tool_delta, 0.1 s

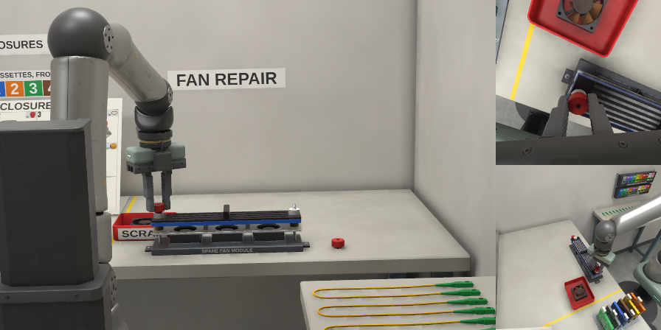R -191 406 1626, 0 100 0, 88 0 48, 24. Camera 501, 0 20 98, 100 2 0

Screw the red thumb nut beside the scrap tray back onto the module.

R500500500500500500511
